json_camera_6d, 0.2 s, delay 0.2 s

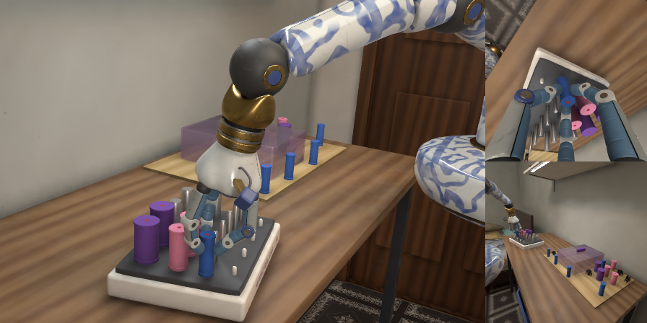R -47 112 757, -27 90 34, -92 -34 17, 18, tips 0 -16 146, 14 8 147, -17 9 146. Base. Camera 445, 6 -95 -31
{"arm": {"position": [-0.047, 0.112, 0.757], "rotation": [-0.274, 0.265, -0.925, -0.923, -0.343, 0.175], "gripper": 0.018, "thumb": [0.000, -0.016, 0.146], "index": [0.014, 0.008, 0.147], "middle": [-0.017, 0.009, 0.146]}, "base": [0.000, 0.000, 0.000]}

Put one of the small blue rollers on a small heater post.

{"arm": {"position": [-0.047, 0.108, 0.756], "rotation": [-0.274, 0.266, -0.924, -0.923, -0.343, 0.175], "gripper": 0.030, "thumb": [0.000, -0.023, 0.146], "index": [0.021, 0.013, 0.147], "middle": [-0.023, 0.013, 0.146]}, "base": [0.000, 0.000, 0.000]}
